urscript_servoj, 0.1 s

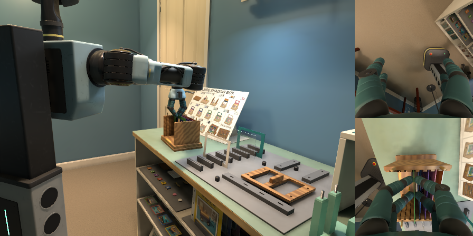R joints 81 42 -78 79 83 -94 84, 555 -245 970, 0 0 -100, 66 -75 0, 0, tips 19 -8 131, 19 8 131, -19 9 131, -19 -8 131. L joints -2 103 21 106 108 -104 111, 385 422 1132, 0 0 -100, 0 -100 0, 112, tips 19 66 131, 19 -66 131, -19 -66 131, -19 66 131. Torso joints 712. Base. Camera -534 -638 1203, 92 33 -21, 34 -94 2
servoj([1.4184, 0.7402, -1.3677, 1.3762, 1.4442, -1.6413, 1.4708]) # right
rq_move(254) # right
set_thumb([0.019, -0.008, 0.131]) # right
set_index([0.019, 0.008, 0.131]) # right
set_middle([-0.019, 0.009, 0.131]) # right
set_ring([-0.019, -0.008, 0.131]) # right
servoj([-0.0366, 1.8016, 0.3692, 1.8485, 1.8930, -1.8146, 1.9355]) # left
rq_move(0) # left
set_thumb([0.019, 0.066, 0.131]) # left
set_index([0.019, -0.066, 0.131]) # left
set_middle([-0.019, -0.066, 0.131]) # left
set_ring([-0.019, 0.066, 0.131]) # left
set_torso([0.712])
set_base([0.000, 0.000, 0.0000])

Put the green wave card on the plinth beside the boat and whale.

rq_move(228) # right
set_thumb([0.019, -0.015, 0.131]) # right
set_index([0.019, 0.015, 0.131]) # right
set_middle([-0.019, 0.016, 0.131]) # right
set_ring([-0.019, -0.016, 0.131]) # right
set_base([0.000, 0.000, -0.0004])
